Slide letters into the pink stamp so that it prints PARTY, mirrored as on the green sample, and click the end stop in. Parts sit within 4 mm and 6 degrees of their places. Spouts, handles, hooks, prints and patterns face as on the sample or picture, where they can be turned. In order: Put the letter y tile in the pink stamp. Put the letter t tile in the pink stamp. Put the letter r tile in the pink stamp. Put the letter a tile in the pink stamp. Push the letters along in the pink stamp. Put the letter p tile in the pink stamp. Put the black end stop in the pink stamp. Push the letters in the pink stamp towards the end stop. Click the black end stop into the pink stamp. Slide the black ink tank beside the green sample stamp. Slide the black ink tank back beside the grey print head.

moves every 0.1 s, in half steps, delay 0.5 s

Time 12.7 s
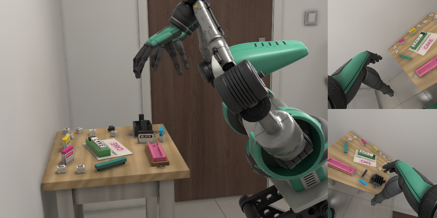C514 R504557632500600499400500496096t515488623i521606624m504606625r487607622l472604602e548569689 L495547544500600501600500504096t515512623i521394624m504394625r487393622l472396602e541547478

hold
Rm500498500
Ri498500500m500481499r500489501l500498501
Ri496500500m500456485r500458494l502476507
Ri495500500m502445462r502437467l506446496
Rm502459456r503450448l507439468
Ri498500500m502483469r502477457l505462455
Rl501489465
Rm500499494l500500486
Ri500499500m500500496r500501495l500501494
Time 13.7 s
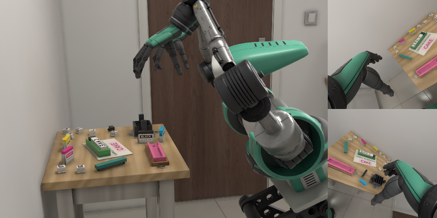C514 R504557632500600499400500496080t515488623i517606624m504561609r488562613l474576609e548569689 L495547544500600501600500504096t515512623i521394624m504394625r487393622l472396602e541547478

R492504501500504500500t500506501i500494501m500500497
R480512503497510500500t500511501i500489501
R457526506494520501500t500512501i500486501
R434540509490532500500t500513500i500486500
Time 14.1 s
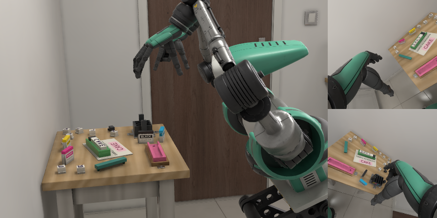C514 R504557632500600499400500496072t515488623i515605624m506544578r490539571l478538563e548569689 L495547544500600501600500504096t515512623i521394624m504394625r487393622l472396602e541547478

R417550512489540502500t500513500i500487500
R409554513488544503500t500513500i500487500
R406556511489544505500t500513500i500487500e482508494
R406556511488546506500t500511500i500495500
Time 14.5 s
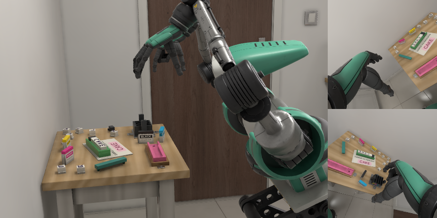C514 R498561633500600496400500507053t515499624i516591625m506544575r490540566l478539560e548570689 L495547544500600501600500504096t515512623i521394624m504394625r487393622l472396602e541547478

R407556512490546507500t500508500i500495500
R407558512490546507500t500503499i500493499m500500499r500500499l501500499
R406558511490546510500t501518496i502476494m500500497r500500497l501500497
R406558511490546510500t500499500i499500500m501500500r501500500l501500500
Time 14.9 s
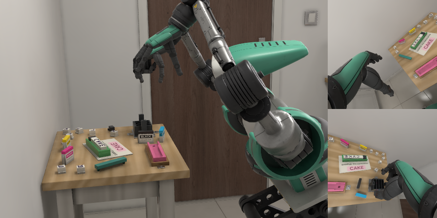C514 R480571635497599489406501534032t515513624i516577625m506544575r490540566l478539560e544573688 L495547544500600501600500504096t515512623i521394624m504394625r487393622l472396602e541547478

R406556511492546511500t501514498i501491498m500500499r500500499l500500499e459502471 L503498500
R407556509493546513500t499493502i498512503m500500502r500500501l500500501
R407556509493546513500
R407556509493546513500i499509502r500500501l500500501
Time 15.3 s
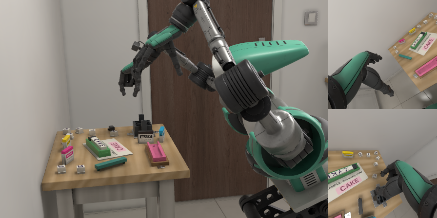C514 R460584637487598484423500564015t515524623i516565624m506544573r490540565l479539559e536575685 L495547544500600501600500504096t515512623i521394624m504394625r487393622l472396602e541547477

R407556509495546514500
R405556508497546515500i500501500e443510432
R409554506497546515500
R415550505499544514500
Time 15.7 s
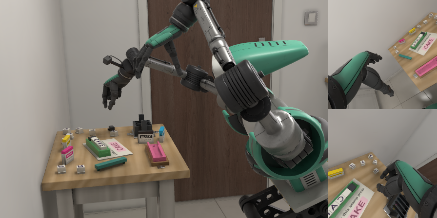C514 R439596640475596485449500586015t515526624i515568625m506544574r490540565l479539559e526577677 L495547544500600501600500504096t515512623i521394624m504394625r487393622l472396602e541547477

R432542505499534512500
R453526503499522509500
R476512502501514506500
hold
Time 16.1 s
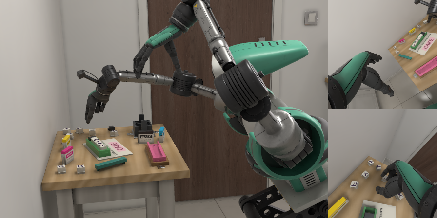C514 R418609642462592492481500598020t515522625i515571626m506544575r490540566l479539560e514579663 L495547544500600501600500504096t515512623i521394624m504394625r487393622l472396602e541547478

R498500499
hold
hold
R497500500
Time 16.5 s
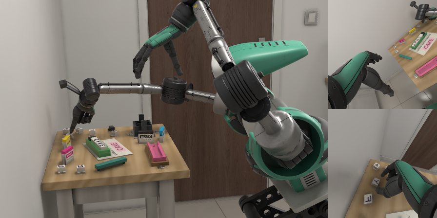C514 R407616644457590500500500600021t515522625i515572626m506544575r490540566l479539560e507583649 L495547544500600501600500504096t515512623i521394624m504394625r487393622l472396602e541547478

R493504503
R490508503
R489508502500502500500
R492514501
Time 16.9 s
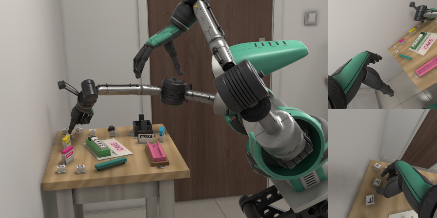C514 R407616644456590501500500600021t515522625i515572626m506544575r490540566l479539560e506583648 L495547544500600501600500504096t515512623i521394624m504394625r487393622l472396602e541547478

R497522500t501501500i500499500
R500520500t501506500i500494500
R500512500t500506500
R500504500t500505500i500494500
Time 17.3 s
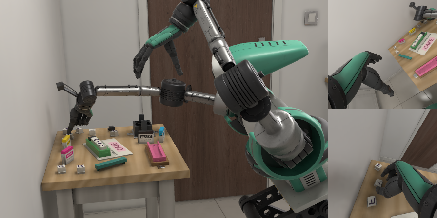C514 R404618644457590501501500600021t515522625i515572626m506544575r490540566l479539560e506584646 L495547544500600501600500504096t515512623i521394624m504394625r487393622l472396602e541547477

Rt500505500i500494500
Rt500505500i500494500
Rt500503499i500495499
Rt501510497i502489496m500500497r500500498l500500498
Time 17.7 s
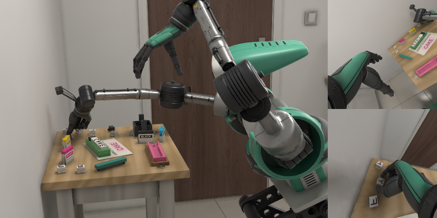C514 R404622644456590501501500600014t515526625i515567626m506544575r490540566l479539560e505586645 L495547544500600501600500504096t515512623i521394624m504394625r487393622l472396602e541547477

R503494500500496500500t501517494i503483493r500500497l501500497
R506486499500492500500t502519494i503483494m500500497
R517472497500478500500t502520494i503482494m500500497r500500497l501501497e519480548
R527462493500460500500m500500497r500500497
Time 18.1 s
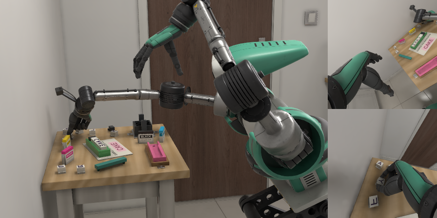C514 R404622644456590501501500600010t515528625i515564626m506544575r490540566l479539560e505586645 L495547544500600501600500504096t515512623i521394624m504394625r487393622l472396602e541547477

R539454491498446499500t502519494m500500497l500500498 L502498501
R547454487498436499500m500500497r500500497l500500498
R549454483498430499500
R552460483498428499500m500500497r500501497l500501498e563498577
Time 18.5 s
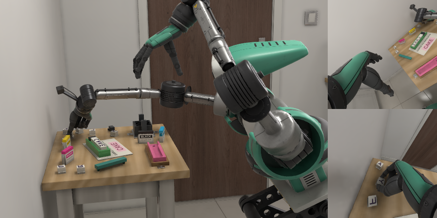C514 R405619644456590498493499600009t515529624i516563625m506544571r490540563l479539556e507584651 L495547544500600501600500504096t515512623i521394624m504394625r487393622l472396602e541547477

R554470483500426500500
R558480480500426500500m500500497l500501498
R561494477498428499500r499501499
R560498474498428499500
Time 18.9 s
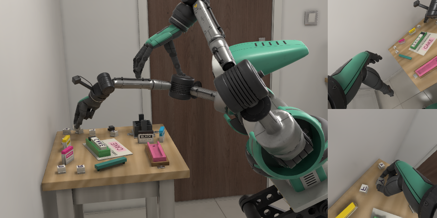C514 R415609640462590478450500587009t515530624i516563625m507544567r490540559l479540554e518582670 L495547544500600501600500504096t515512623i521394624m504394625r487393622l472396602e541547477

R562500476498426499500m500501499r500501499l500501499
R562498476498426499500
R561498473498426499500
R561498473498428499500r499501499e511504508
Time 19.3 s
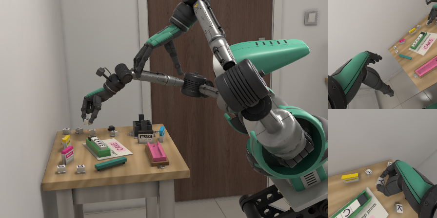C514 R430605634481590461410499543009t515530624i516563625m507544564r490541557l478541551e531585683 L495547544500600501600500504096t515512623i521394624m504394625r487393622l472396602e541546477

R561498473498428499500
R561498473498426499500
R563498471498426499500
R563498471498426499500
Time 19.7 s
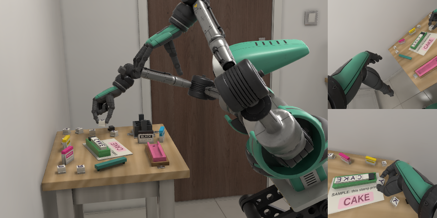C514 R444605628504590457401499489009t515530624i516563625m507545563r490542556l478542551e537588688 L495547544500600501600500504096t515512623i521394624m504394625r487393622l472396602e541546477

R564498470500426497500
R564500470500428497500e471498479
R564500470500428497500
R565500468498426499500
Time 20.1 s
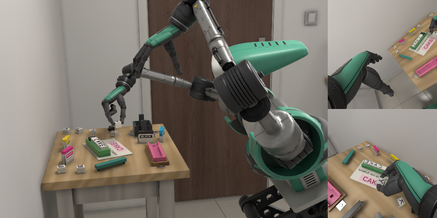C514 R457605623523590464416499446009t515530624i516563625m507545563r489543556l478542551e537590688 L495547544500600501600500504096t515512623i521394624m504394625r487393622l472396602e541547478

R562508468498428499500
R555518471500432497500
R544532477501442498500e471508475
R531546485501458498500e482510484
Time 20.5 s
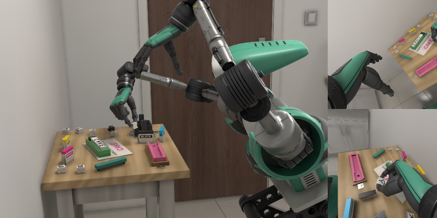C514 R473604617540590483462500407009t515530624i516563625m507545563r489543556l478542551e531590684 L495547544500600501600500504096t515512623i521394624m504394625r487393622l472396602e541546478

R519544491500476497500
R508532496498490499500
R503516500
R500506500500500500500
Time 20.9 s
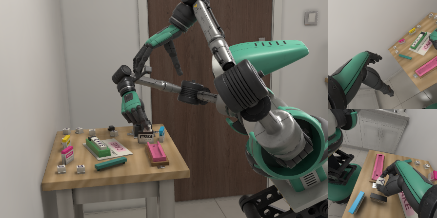C514 R483609612543590502504500400009t515530624i516563625m507545563r489543556l478542551e524592678 L495547544500600501600500504096t515512623i521394624m504394625r487393622l472396602e541547478

hold
R500500500
hold
R500498500
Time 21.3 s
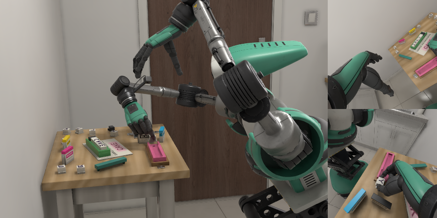C514 R486616611543590506515499401009t515530624i516563625m507545563r489543556l478542551e523594678 L495547544500600501600500504096t515512623i521394624m504394625r487393622l472396602e541547478

R500498497500504500500
R499498494
R500498493
R501498488
R502500487
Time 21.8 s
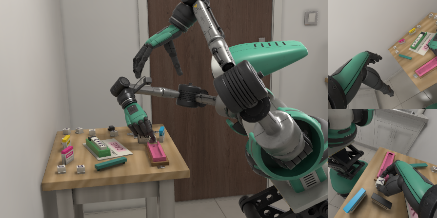C514 R485616611543590506515499401009t515530624i516563625m507545563r489543556l478542551e523594677 L495547544500600501600500504096t515512623i521394624m504394625r487393622l472396602e541547478

hold
hold
R501500498
R501502491
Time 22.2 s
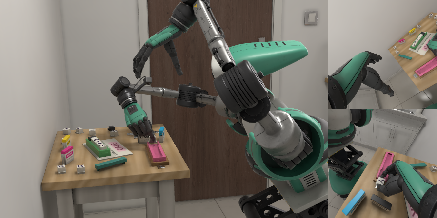C514 R485616610543590505513499401009t515530624i516563625m507545563r489543556l478542551e523594677 L495547544500600501600500504096t515512623i521394624m504394625r487393622l472396602e541547478

R504504484
R505504476
R504504474
R504504474
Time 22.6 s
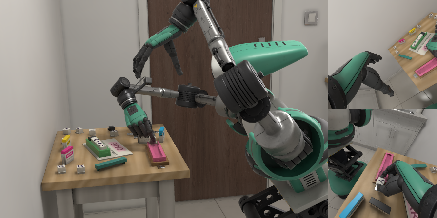C514 R485616609543590505513499401009t515530624i516563625m507545563r489543556l478542551e522594677 L495547544500600501600500504096t515512623i521394624m504394625r487393622l472396602e541547478

R506504475
R504504474
R504504474e494494491
R505504476
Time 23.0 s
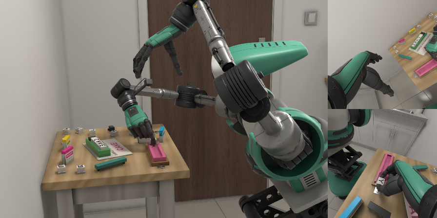C514 R486617605543590505514499401009t515530624i516563625m507545563r489543556l478542551e521595675 L495547544500600501600500504096t515512623i521394624m504394625r487393622l472396602e541547478

R506502482t501514496i501487496
Rt500505499i500495499
R501500498t500499500i500501500
R500500500t500499500
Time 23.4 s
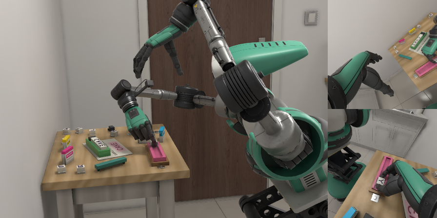C514 R487617599543590505513499401009t516530624i516563625m507545563r489543556l478542551e519595673 L495547544500600501600500504096t515512623i521394624m504394625r487393622l472396602e541547478

Rt500498500i500502500
Rt500498500i500502500
Rt500495500i500505500m500500502r500499501l500499501
Rt500496500i500505500m500499505r501497503
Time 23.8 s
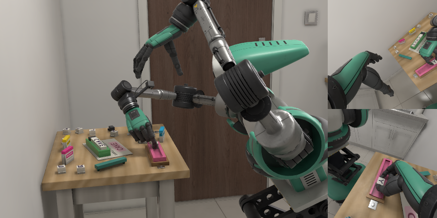C514 R487617596543590505514499401011t516529624i515563625m507545563r489543556l478542551e518594672 L495547544500600501600500504096t515512623i521394624m504394625r487393622l472396602e541547477

Rm500498507r500498506l501498505
Rm500499507r500499504l501499504 L501500498
R498490503502504501500m500500506r500500503l501499506 L497506490
R491480509500510503500t500499500i500501500m500500502r500501504 L492512477
R480468520499524504500t499499500m500500502l500499504 L484524457
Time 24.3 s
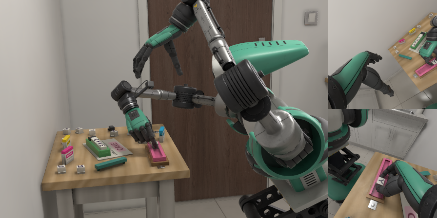C514 R487617596543590505513499401017t516524624i515568626m507545564r490542556l478541551e518594672 L495547544500600501600500504096t515512623i521394624m504394625r487393622l472396602e541546477

R465462534500540507500r500501503l500500502 L480536439
R449466547500554510500r500500502l500500501 L475544425
R436478558502562511500 L471548417
R432488564503566512500e545488540 L470550415
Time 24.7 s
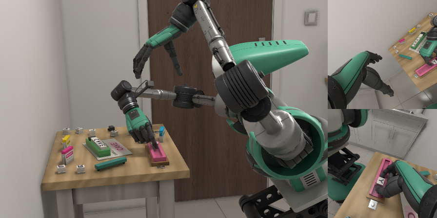C514 R487616596543590505511500401019t516523624i515571626m507543573r490540562l479540557e519593673 L494548543500600501600500504096t515512623i521394624m504394625r487393622l472396602e541548475

R428494566506568512500e543488536 L470550415e532550449
R428498566507568510500e537492527 L470550415e534546456
R428500566507566510500e528496520 L472548416
R429500565510566510500e524490515 L473546421497502500500
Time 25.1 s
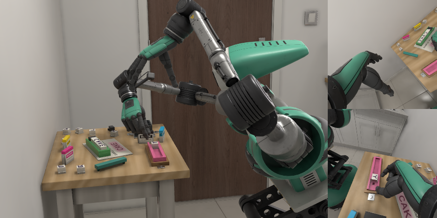C514 R476609606536593490473500404020t515522624i515572626m507543574r490541566l478539560e526591680 L489557527500600501600500505096t515512623i521394624m504394625r487393622l472396602e543558464

R427500563511568508500 L474542430
R427496563511568508500 L483528448
R427502563513568507500 L491520469
R426500562514568505500 L495508486
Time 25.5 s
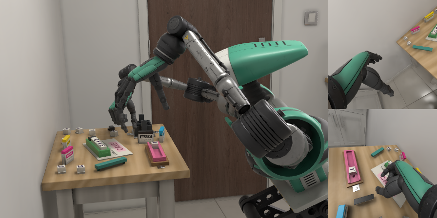C514 R462608618523595480434500425020t515522624i515572626m507543574r490541566l478539560e534589686 L483567510500600501600500505096t515512623i521394624m504394625r487393622l472396602e550569454

R426500562513568502500 L498502496
R424500561514568501500
R425500559516568499500e451476455
R426504558514568498500e448474445
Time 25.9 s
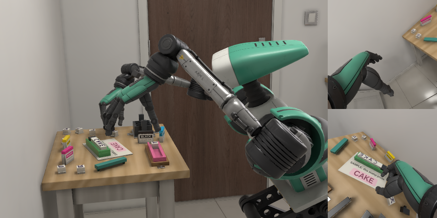C514 R445608633507598480406500467020t515522624i515572626m507543574r490541566l478539560e535587687 L478575497500600500600500504096t515512623i521394624m504394625r487393622l472396602e555575450

R426508558514566498500
R434520551514562495500
R445530542511556495500
R460528528510542497500
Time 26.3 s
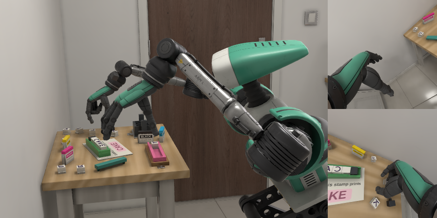C514 R429608647499599487401501517020t515522624i515572626m507543574r490541566l478539560e527583680 L477576496500600500600500504096t515512623i521394624m504394625r487393622l472396602e555575450

R479522515507526497500
R492512504504512498500
R499502502
hold
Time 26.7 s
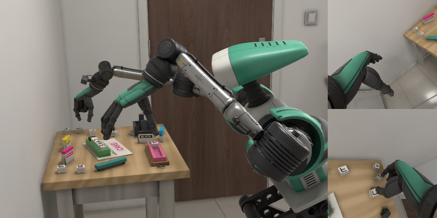C514 R414611660499600496420501560020t515522624i515572626m507543574r490541566l478539560e514581664 L477576496500600500600500504096t515512623i521394624m504394625r487393622l472396602e555575450

R500500500
hold
hold
R501506498500496500500
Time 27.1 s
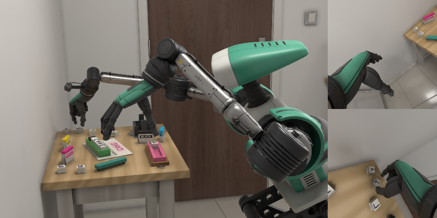C514 R410615663500600500432500573020t515522624i515572626m507543574r490541566l478539560e510581657 L477576496500600500600500504096t515512623i521394624m504394625r487393622l472396602e555575450

R501516498500490500500
R502524501
R500528500t500503500i500497500
R500520500t500505500i500494500
R500510500t500505500
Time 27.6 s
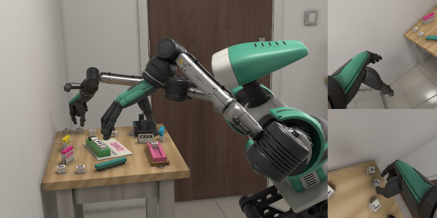C514 R410616663500600500431500573020t515522624i515572626m507543574r490541566l478539560e510582657 L477576496500600500600500504096t515512623i521394624m504394625r487393622l472396602e555575450

R502504501t500505500i500494500
Rt500505500i500494500
Ri500494500
Rt500503499i500495499
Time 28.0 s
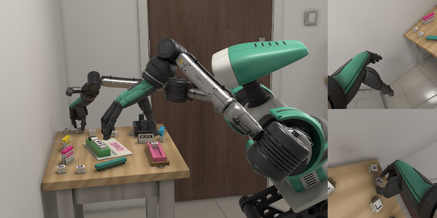C514 R410621663500600500428500570018t515523624i515570626m507543574r490541566l478539560e511584660 L477576496500600500600500504096t515512623i521394624m504394625r487393622l472396602e555575450

R500498500t501511497i502489496m500500498r500500498l501500498
R504490498t502518494i503483493m500500497r500500497
R512478494500502500500t502519494i503483494m500500497l501500497
R527458483500508500500t502520494i503482494m500500497r500500497e515476513
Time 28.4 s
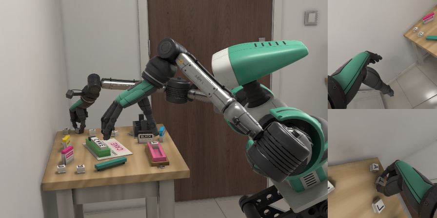C514 R410622663500600500428500570011t515528625i515564626m507543574r490541566l478539560e511585660 L477576496500600500600500504096t515512623i521394624m504394625r487393622l472396602e555575450

R543442472500514500500m500500497r500500497l501500498
R560436462500518500500m500500497l500500498
R573444454500520500500m500500497r500500497l500500498
R582460448500520500500
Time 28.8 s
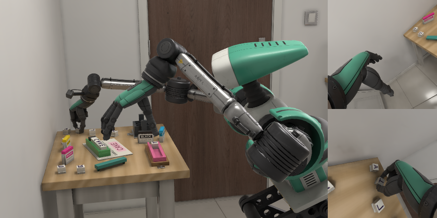C514 R411620662500600500429500570009t515529624i516562625m507543571r490541563l479539557e512584661 L477576496500600500600500504096t515512623i521394624m504394625r487393622l472396602e555575450

R587476444498522499500m500500497r500501497l500501498e521482522
R590490439500522497500
R593496439500520497500e513484512
R593500439500520497500m500501498r500501498l500501498e517472507 Le502496501
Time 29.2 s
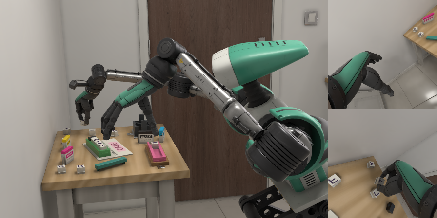C514 R423608654499600500438499578009t515529624i516563626m507544568r490540560l479540555e516578665 L477576496500600500600500504096t515512623i521394624m504394625r487393622l472396602e555575450

R594498437500522497500e518456498
R596502438500522497500e516454492
R593498439500522497500r499501499e518446486
R594498437500522497500e518440478
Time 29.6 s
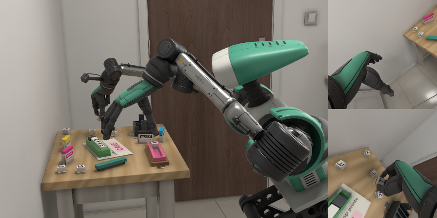C514 R439605643499600500449499586009t515529624i516563626m507544565r490541558l479540553e520575670 L477576496500600500600500504096t515512623i521394624m504394625r487393622l472396602e555575450

R595500440500522497500e518440471
R588510443498520499500e513452472
R579524448500520497500e503470472
R560538462500516497500e494488478
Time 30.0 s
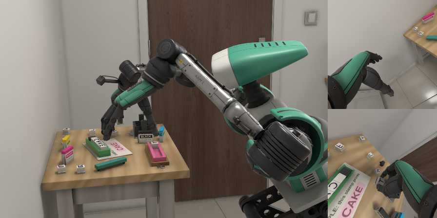C514 R462605628499600500465500594009t515529624i516563626m507545563r490542556l478541551e524565669 L477576496500600500600500504096t515512623i521394624m504394625r487393622l472396602e555575450

R539550474500510497500e488502486
R521542485498506499500
R508528496
R501516498
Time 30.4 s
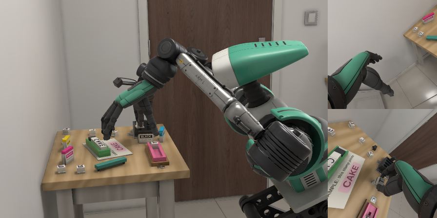C514 R478606617499600500478500598009t515530624i516563626m507545563r490542556l478541551e527555663 L477576496500600500600500504096t515512623i521394624m504394625r487393622l472396602e555575450

hold
hold
hold
R502498501
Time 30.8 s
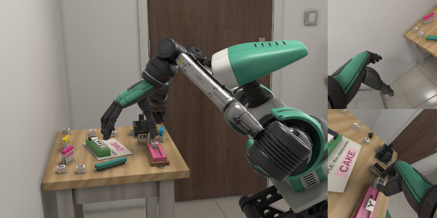C514 R486615612499600500485500599009t515530624i516563626m507545563r490542556l478541551e525556661 L477576496500600500600500504096t515512623i521394624m504394625r487393622l472396602e555575450

hold
hold
R500500497
R500500493
R503500490
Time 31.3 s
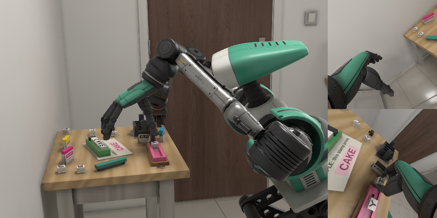C514 R486616612500600500485500599009t515530624i516563626m507545563r490542556l478541551e525556661 L477576496500600500600500504096t515512623i521394624m504394625r487393622l472396602e555575450

R503500490
R503500490
R503500490
hold
R501498496
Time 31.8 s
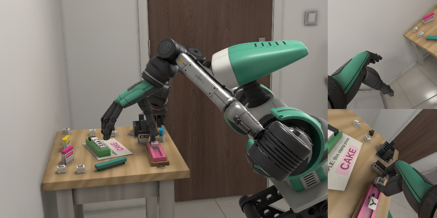C514 R486616610500600500485500599009t515530624i516563626m507545563r490542556l478541551e524556660 L477576496500600500600500504096t515512623i521394624m504394625r487393622l472396602e555575450

R501498498
Rt503519494r500501500
hold
R501502496
